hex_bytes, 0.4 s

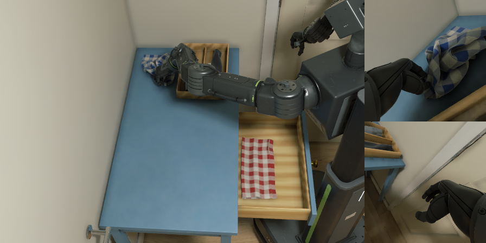R 374 1232 1279, 0 100 0, -30 0 95, 34, tips 13 16 104, 18 62 105, 4 63 105, -10 63 102, -23 65 92. L -186 1359 1264, -2 100 0, 100 2 -9, 0, tips 13 -37 102, 17 -49 105, 3 -48 104, -11 -45 102, -23 -47 92. Base. Camera 2154, -6 79 60, 100 8 0

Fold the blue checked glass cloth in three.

8027FC7FE80080080095F80080080080080080080080080080080080080080080079F7E65E38407FC88CFFF800800800800800800800800800800812800800800800800800800
